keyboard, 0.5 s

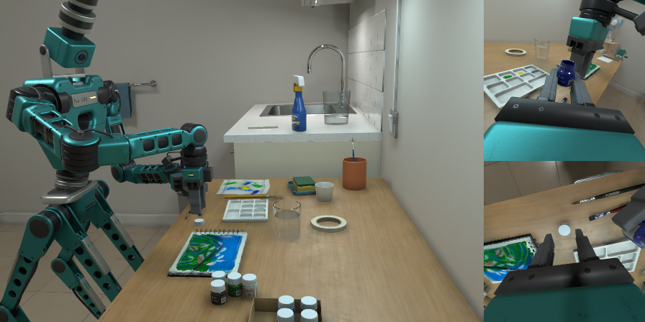R -142 397 1101, 0 100 0, 15 0 99, 43. L -147 370 1197, 51 0 -86, -86 0 -51, 28. Camera 451, -1 24 97, 100 5 0

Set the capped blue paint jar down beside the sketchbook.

R> f22 w1 L> x28
